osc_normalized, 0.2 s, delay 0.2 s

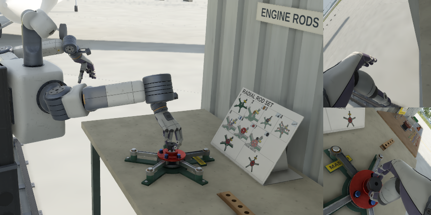R 503 -283 98, 1 1 -100, 12 -99 -1, 34, tips 15 22 124, 24 71 125, 7 71 125, -11 42 56, -22 42 51. L 470 451 202, 0 0 -100, -91 -42 0, 96, tips 15 12 123, 21 -106 124, 4 -106 125, -13 -107 122, -28 -104 102. Base. Camera -450 -1586 796, 54 78 -32, 83 -56 3

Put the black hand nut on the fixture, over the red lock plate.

[-0.005, 0.004, 0.000, 0.006, 0.009, -0.582, 0.59, 0.000, 0.000, 0.000, 0.000, 0.000, 0.000, 0.000, 0.000, 0.000, 0.000, 0.000, 0.000, 0.000, 0.000, 0.000, 0.000, 0.000, 0.000, 0.000, 0.000, 0.000, -1.00, 0.000, 0.000, 0.000, 0.000, 0.000, 0.000, 0.000, 0.000, 0.000, 0.000, 0.000, 0.000, 0.000, 0.000, 0.000, 0.000, 0.000, 0.000]
